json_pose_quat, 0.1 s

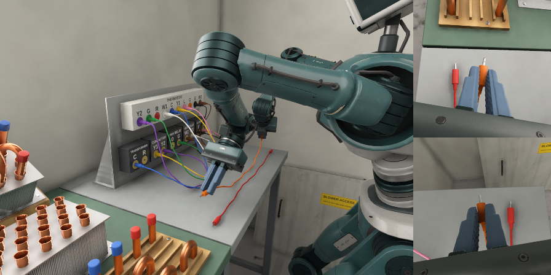R 388 -269 928, 14 -69 -71, -98 -20 0, 10. L 382 267 928, 14 69 -71, 98 -20 -1, 10. Base. Camera 118 815 1253, 42 -86 -30, -89 -45 2
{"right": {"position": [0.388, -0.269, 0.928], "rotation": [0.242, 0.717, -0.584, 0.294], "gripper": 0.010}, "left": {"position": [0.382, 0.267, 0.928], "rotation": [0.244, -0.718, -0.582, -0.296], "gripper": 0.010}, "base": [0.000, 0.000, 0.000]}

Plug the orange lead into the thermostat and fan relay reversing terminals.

{"right": {"position": [0.407, -0.255, 0.961], "rotation": [0.218, 0.761, -0.526, 0.312], "gripper": 0.000}, "left": {"position": [0.393, 0.246, 0.961], "rotation": [0.220, -0.761, -0.524, -0.314], "gripper": 0.000}}
